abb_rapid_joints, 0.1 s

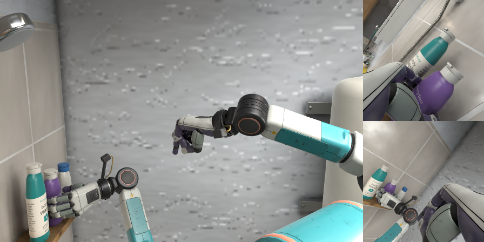R joints 140 5 -81 78 -74 49 -142, 363 264 1761, 23 45 -86, 49 71 50, 0, tips 22 45 80, 18 50 119, 6 37 87, -9 32 78, -19 32 70. L joints 68 20 14 72 -98 -98 127, 425 632 1600, 4 99 -13, 100 -4 3, 54, tips 17 -12 123, 20 -82 123, 4 -80 123, -13 -83 120, -28 -79 107. Torso joints 685. Camera -460 216 2015, 98 4 -21, 4 -100 0
T_ROB_R: MoveAbsJ [140.4,5.2,-81.4,78.1,-74.1,48.7,-142.2], vmax, fine, tool0;
T_ROB_R: g_MoveTo 0.0;
T_ROB_R: Set_thumb [21.7,45.1,79.7];
T_ROB_R: Set_index [17.8,50.0,119.4];
T_ROB_R: Set_middle [6.2,36.6,86.9];
T_ROB_R: Set_ring [-8.9,31.5,78.0];
T_ROB_R: Set_little [-19.2,32.1,70.4];
T_ROB_L: MoveAbsJ [67.7,20.3,14.4,72.0,-97.5,-97.7,127.0], vmax, fine, tool0;
T_ROB_L: g_MoveTo 53.7;
T_ROB_L: Set_thumb [16.6,-12.3,122.7];
T_ROB_L: Set_index [20.1,-81.9,122.7];
T_ROB_L: Set_middle [4.2,-80.3,123.1];
T_ROB_L: Set_ring [-12.6,-83.1,119.7];
T_ROB_L: Set_little [-27.7,-79.3,106.9];
Set_torso [684.6];

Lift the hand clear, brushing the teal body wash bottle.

T_ROB_R: MoveAbsJ [140.4,5.2,-81.4,78.1,-74.1,48.8,-142.2], vmax, fine, tool0;
T_ROB_R: Set_thumb [21.6,45.4,79.9];
T_ROB_R: Set_index [17.8,50.1,119.0];
T_ROB_R: Set_middle [6.2,36.2,87.2];
T_ROB_R: Set_ring [-9.0,31.3,78.4];
T_ROB_R: Set_little [-19.0,32.1,70.4];
T_ROB_L: MoveAbsJ [67.4,20.4,14.6,72.1,-97.2,-97.5,127.1], vmax, fine, tool0;
T_ROB_L: g_MoveTo 39.3;
T_ROB_L: Set_thumb [16.8,-48.3,110.7];
T_ROB_L: Set_index [20.8,-60.1,121.0];
T_ROB_L: Set_middle [4.1,-67.5,120.8];
T_ROB_L: Set_ring [-12.3,-77.2,119.5];
T_ROB_L: Set_little [-26.8,-79.3,106.9];
